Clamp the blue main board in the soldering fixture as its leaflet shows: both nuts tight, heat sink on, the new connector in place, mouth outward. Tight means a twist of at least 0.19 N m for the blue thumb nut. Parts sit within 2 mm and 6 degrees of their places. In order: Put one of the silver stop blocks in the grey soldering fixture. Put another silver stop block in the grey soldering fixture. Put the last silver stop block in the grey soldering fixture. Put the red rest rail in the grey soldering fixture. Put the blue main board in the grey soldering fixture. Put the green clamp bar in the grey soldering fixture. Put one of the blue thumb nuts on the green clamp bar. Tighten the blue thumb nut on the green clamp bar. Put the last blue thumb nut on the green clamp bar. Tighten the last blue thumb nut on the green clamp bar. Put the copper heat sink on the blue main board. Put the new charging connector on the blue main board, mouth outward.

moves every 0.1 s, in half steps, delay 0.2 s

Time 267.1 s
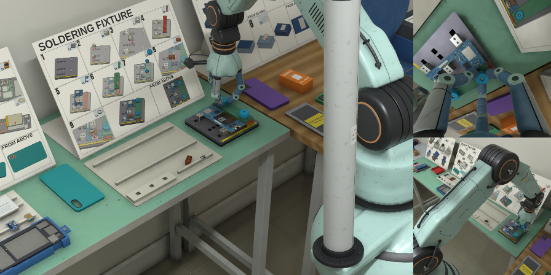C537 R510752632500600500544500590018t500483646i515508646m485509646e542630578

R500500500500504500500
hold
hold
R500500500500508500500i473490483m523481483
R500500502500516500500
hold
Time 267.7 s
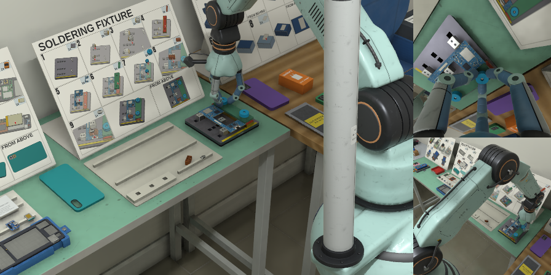C537 R510752632500600499550501586018t500483646i515508646m485509646e542630578

hold
hold
R500500500500508500500
R500500500500514500500
R500500500500510500500
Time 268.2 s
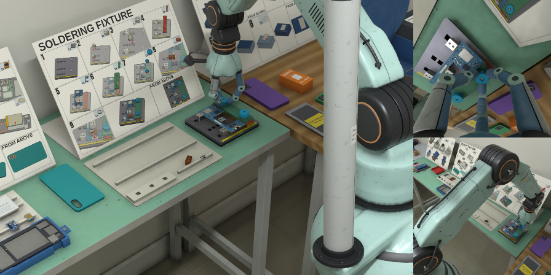C537 R510752632500600499556501583018t500483646i515508646m485509646e542630578

hold
hold
R500500502500516500500
R500500502500526500500i473491483m522480483
R500500502500520500500
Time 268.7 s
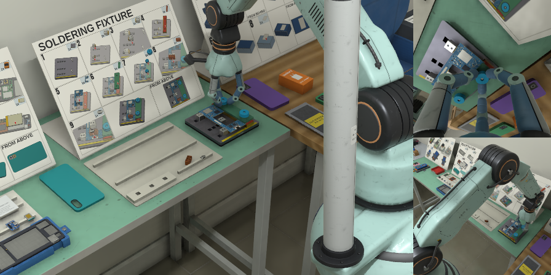C537 R510752632500600499560501580018t500483646i515508646m485509646e542630578

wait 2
Rt500516492i480492488m518486488
Rt500505498i492498497m506495497
Rt500499500i501501500m499500500
Rt500497500i502502500m497501500
R500500500t500497500i502502500m497501500
hold
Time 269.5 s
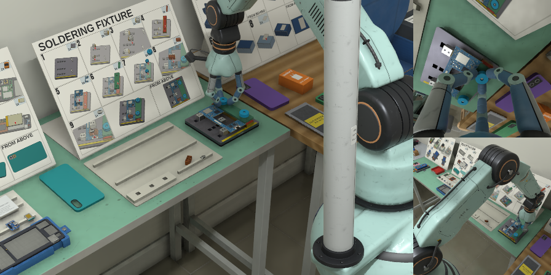C537 R510752632500600499569501573021t500481647i516508646m484509647e542630578

hold
Ri501501500m499501500
Rt500499500i501501500
hold
R500498500i501501501
R500492500
R500486500
R500484500
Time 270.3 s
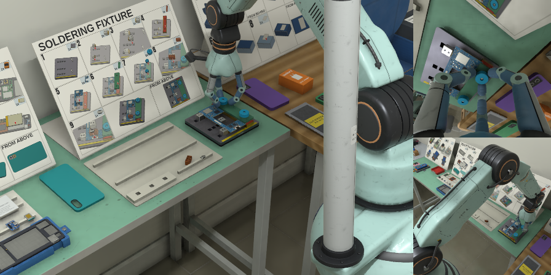C537 R510752632500600499569501572028t500478646i519511646m481511647e542630578

R500484500
R500488500
hold
hold
hold
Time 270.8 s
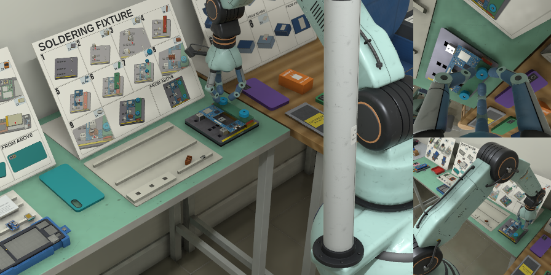C537 R510748632500600499569501572028t500478646i519511647m481511647e543628577

R500498500
R500494500
hold
hold
hold
Rt500497501i503502501m497502501
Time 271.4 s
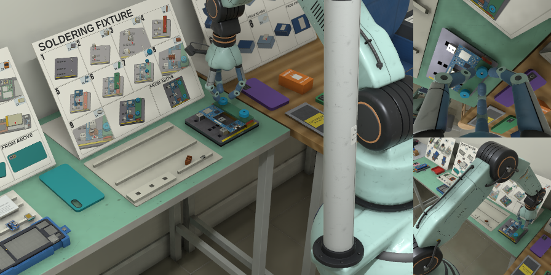C537 R510747632500600499569501572028t500478647i519511647m481511647e543627576

Rt500482505i515509504m485509504
Rt500463505i533519504m467520504
Rt500452501i544525500m458525501
Rt500459496i538522496m462522496
Rt500475495
Rt500488496
hold
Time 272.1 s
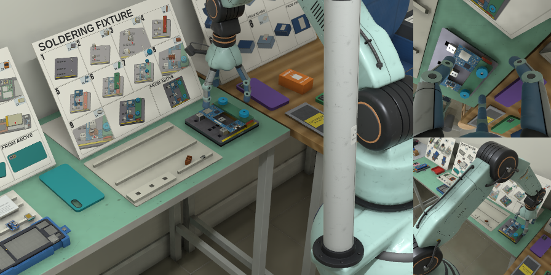C537 R510747632500600499569501572139t500422648i567539648m433539648e543627576

hold
hold
R496500492502498500500t500506500i496498500m504498500
R493500484502494500500t500512501i491495500m509495500
R491500477500484500500t500504501i496498501m504498501
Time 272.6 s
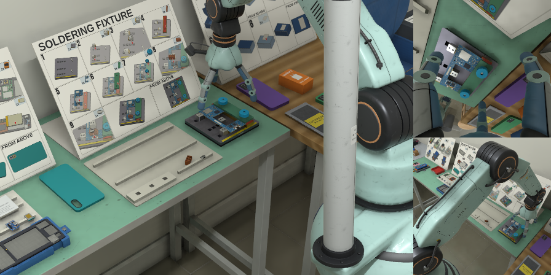C537 R510747632500600500569500573142t500419647i570540647m430540647e543627576

R488498473500476500500t500509502i489493503m511493503
R486498465500468500500t500506499i495497499m506496499
R484500459500462500500t500508499i494496499m507496499
R483502457498460500500t500506498i496498497m504498497
R481500457498458500500t500506500i493496499m507496499
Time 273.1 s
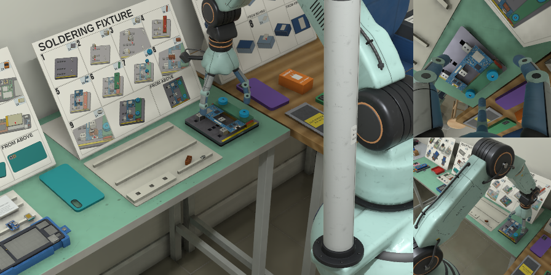C537 R507747624500600500552500586118t500432648i558533649m443533648e541624572

R481498457500458500500t500507499i492495499m509495499
R481500455500458500500t500508500i490494500m510494500
R481500455500458500500t500508500i490494500m510494500
R481500457500458500500t500507500i490494500m508495500
R481500455500458500500t500507500i490494497m509495497
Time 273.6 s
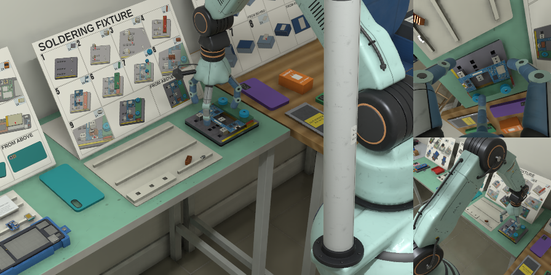C537 R501747611500600500510500600092t500443647i546526647m455526646e538620566

R481500455498458500500t500507500i492495496m508495495
R481500457498458500500t500507500i491495491m508496493
R483500457500460500500t500511494i491495488m510495489
R481502455500458500500t500512491i494497493m504498494
R481504457500458500500t500512489i493496495m507495494
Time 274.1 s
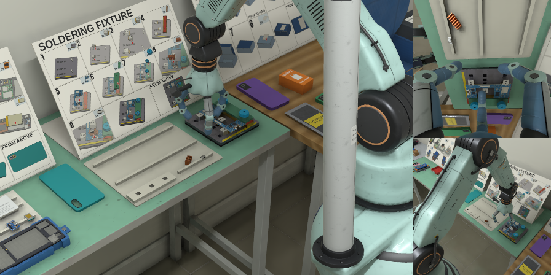C537 R497747600500600500474500596065t500453646i533519640m467519641e536617560

R484506461500462500500t500512491i496498498m505497497
R486510465498466500500i492495498m508495497
R488516473498470500500t500506497i495497499
R491520479500474500500t500504500i495497500m505497500
R495522486500478500500t500504500i495498500m504498500
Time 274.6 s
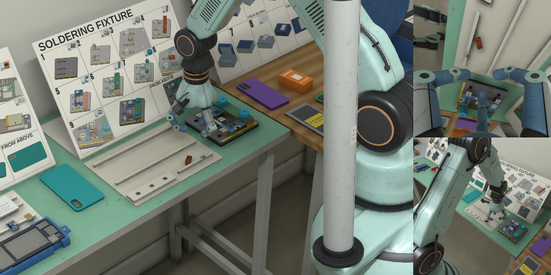C537 R492749589500600500441500581038t500472633i523513633m477513633e532617556

R497520490500484500500t500504500i496498500m504498500
R498518494t500506500
R498514498t500505498i497498498m503498498
R500508500t500503500i500499500m501500500
Rt500502498i495497497m505497497
